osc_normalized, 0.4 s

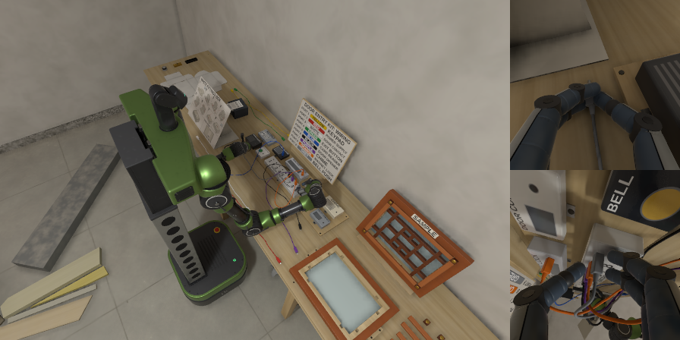R 592 -193 71, -2 64 -77, -93 -30 -23, 24, tips 0 -20 145, 12 23 148, -12 19 147. L 477 313 21, 12 77 -63, 95 -28 -16, 0, tips 0 7 145, 12 -2 146, -12 -17 147. Base. Camera -102 -810 1360, 33 52 -79, 85 -53 0

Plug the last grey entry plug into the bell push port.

[-0.128, -0.264, 0.289, 0.000, 0.000, 0.000, 0.64, 0.000, 0.000, 0.000, 0.000, -0.061, -0.020, 0.000, 0.000, 0.000, 0.000, 0.000, 0.000, 0.000, 0.000, 0.000, 1.00, 0.000, -0.068, -0.052, 0.000, 0.054, -0.040, 0.000, 0.072, -0.042, 0.000, 0.000, 0.000]
